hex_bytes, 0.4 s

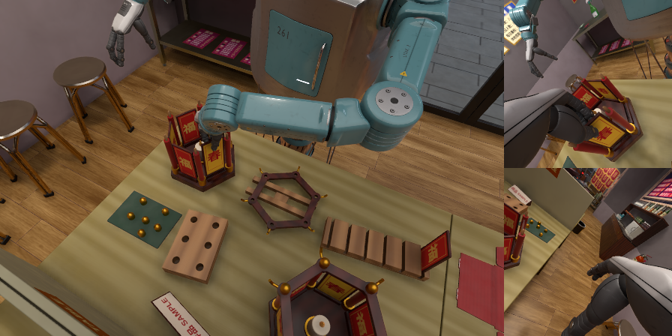R -333 465 770, 0 100 0, -66 0 -75, 96, tips 15 -12 123, 24 105 124, 6 106 125. L -88 535 477, -1 100 -3, 53 -2 -85, 2, tips 15 -39 125, 24 -57 125, 6 -56 126. Base. Camera 1500, 2 80 60, 100 -3 0

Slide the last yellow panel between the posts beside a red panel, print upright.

80080080080080080000080080080080080080080080080080380081D800800800FFF800800800800800800800800800800800800
